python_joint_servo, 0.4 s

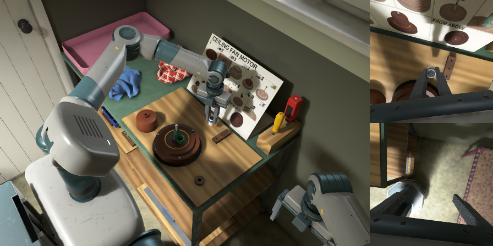R joints -29 125 36 127 -65 73 -127, 448 -337 245, 0 0 -100, 0 -100 0, 128. L joints 99 36 -109 94 -84 76 -102, 648 214 84, 1 0 -100, 38 -93 0, 22. Torso joints 660. Base. Camera 27 -390 1075, 40 51 -76, 79 -62 0
right.servo_j([-0.514, 2.186, 0.621, 2.222, -1.132, 1.270, -2.217])
right.gripper.move(0.128)
left.servo_j([1.731, 0.630, -1.903, 1.641, -1.465, 1.321, -1.778])
left.gripper.move(0.022)
torso.move(0.660)
base.move(0.000, 0.000, 0.000)

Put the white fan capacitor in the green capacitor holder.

left.servo_j([1.871, 0.725, -1.870, 1.915, -1.396, 1.406, -1.320])
left.gripper.move(0.013)
